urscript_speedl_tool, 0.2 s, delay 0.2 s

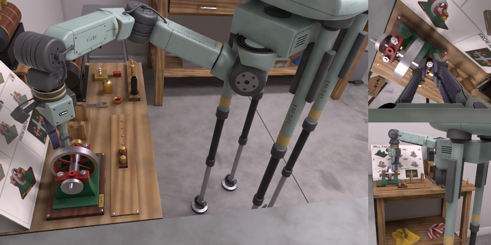R -247 549 530, 0 100 0, -72 0 70, 13. Base. Camera 666, 6 65 76, 100 -9 0

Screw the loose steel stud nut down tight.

speedl(in_tool([-0.001, 0.002, 0.001, 0.01, -0.01, 0.69]), a=5)
rq_move(196)
set_base([0.000, 0.000, 0.00])
